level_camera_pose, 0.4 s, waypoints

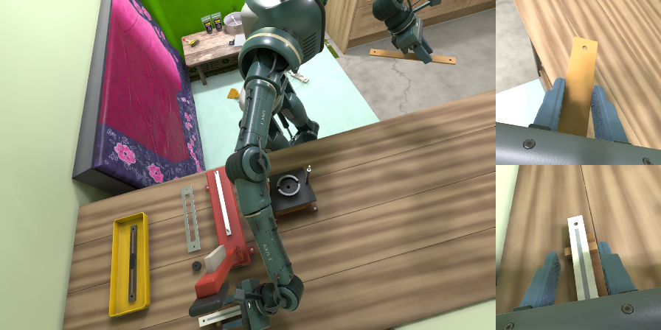R -159 751 -10, -80 55 -22, -26 0 97, 43. L 486 544 677, 70 66 -27, -36 0 -93, 30. Base. Camera 803, -11 85 51, 99 13 0
R460688248420555478474500597043 L622636419570566473464500407030 B500500500

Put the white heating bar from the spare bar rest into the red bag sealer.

R460692248420555478474500597043 L622636419570566473464500407022
